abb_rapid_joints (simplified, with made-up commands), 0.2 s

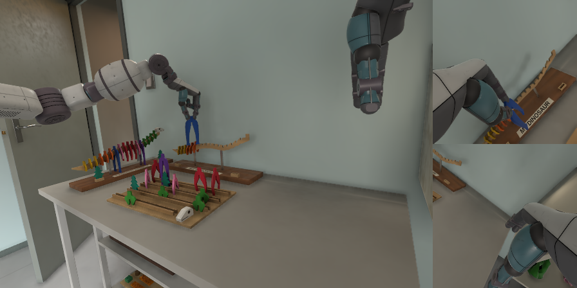R joints 44 139 -41 116 -32 21 155, 518 -620 326, 0 0 -100, 100 0 0, 119, tips 21 -14 152, 30 130 154, 6 130 155. L joints 110 26 -63 81 61 -75 24, 911 18 284, 1 -1 -100, -90 43 -1, 2, tips 21 -40 153, 24 -70 155, 8 -56 79. Torso joints 387. Base. Camera 91 -601 338, 84 51 -18, 51 -86 -6
T_ROB_R: MoveAbsJ [43.8,138.7,-40.8,116.1,-31.7,21.2,155.3], v10, fine, tool0;
T_ROB_R: g_MoveTo 119.0;
T_ROB_R: Set_thumb [21.3,-13.6,151.9];
T_ROB_R: Set_index [30.0,129.6,153.6];
T_ROB_R: Set_middle [5.7,130.2,154.5];
T_ROB_L: MoveAbsJ [110.0,25.6,-62.9,81.0,60.9,-75.4,24.4], v10, fine, tool0;
T_ROB_L: g_MoveTo 2.2;
T_ROB_L: Set_thumb [20.6,-40.4,153.3];
T_ROB_L: Set_index [24.2,-70.2,155.3];
T_ROB_L: Set_middle [8.5,-55.8,79.4];
Set_torso [387.3];
Set_base [0.0,0.0,0.0];

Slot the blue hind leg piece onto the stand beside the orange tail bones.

T_ROB_R: MoveAbsJ [43.9,138.7,-40.9,116.1,-31.6,21.3,155.2], v10, fine, tool0;
T_ROB_L: MoveAbsJ [111.3,23.8,-63.8,77.8,55.1,-77.0,32.1], v150, fine, tool0;
T_ROB_L: g_MoveTo 0.0;
T_ROB_L: Set_thumb [22.1,-50.7,150.7];
T_ROB_L: Set_index [25.4,-59.6,151.8];
T_ROB_L: Set_middle [8.4,-55.8,79.3];
